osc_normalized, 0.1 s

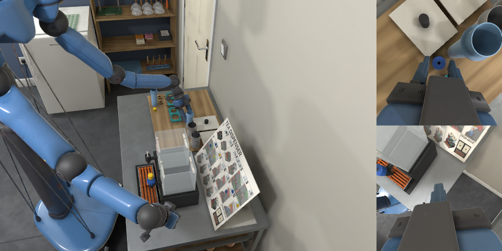R 685 -332 199, 24 52 -82, 91 -42 0, 0. L 641 382 49, 43 -25 -87, -50 -86 0, 46. Base. Camera 785 -861 1194, -8 71 -70, 99 14 3

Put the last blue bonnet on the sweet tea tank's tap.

[0.000, 0.000, 0.000, 0.000, 0.000, 0.000, 1.00, -0.003, 0.002, -0.006, 0.000, 0.000, 0.000, 0.02, 0.000, 0.000, 0.000]
